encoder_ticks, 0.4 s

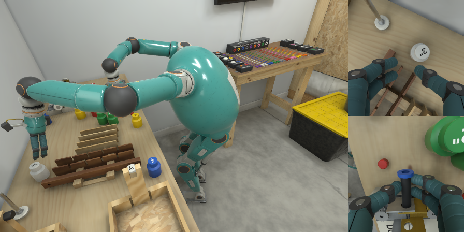R joints 128 22 -81 87 -77 86 -116, 412 122 923, -1 -2 -100, 89 46 -1, 11, tips 0 -14 145, 12 14 146, -12 14 147. L joints 120 100 -90 85 -92 84 -28, 538 564 1003, 22 27 -94, 78 -63 0, 26, tips 0 22 145, 12 -21 147, -12 -21 146. Torso joints 398. Base. Camera -39 946 1443, 15 -80 -57, -99 -13 -7
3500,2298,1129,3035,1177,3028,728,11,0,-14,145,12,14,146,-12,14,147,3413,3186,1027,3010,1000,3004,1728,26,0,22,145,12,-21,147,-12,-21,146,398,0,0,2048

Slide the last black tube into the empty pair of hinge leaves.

3495,2315,1129,3046,1175,3029,720,0,0,-2,139,12,4,142,-12,3,142,3413,3185,1027,3010,1000,3005,1728,26,0,22,146,12,-21,147,-12,-21,146,398,0,0,2048
